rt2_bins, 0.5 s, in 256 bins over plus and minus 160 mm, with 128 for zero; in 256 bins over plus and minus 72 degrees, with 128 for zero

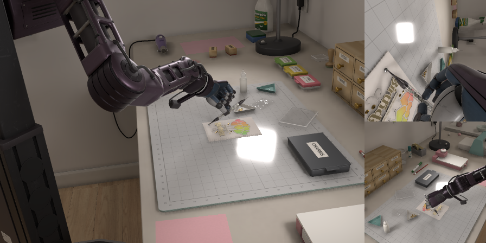R 351 -385 47, 26 -59 -76, 89 46 -5, 1, tips 15 28 90, 16 48 92, 5 36 59, -8 34 53, -18 34 48. Camera -524 -959 544, 68 58 -44, 62 -78 -8

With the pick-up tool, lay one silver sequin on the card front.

0 128 127 142 128 128 128 255 128 128 128 128 128 128 128 128 128 128 128 128 128 128 128
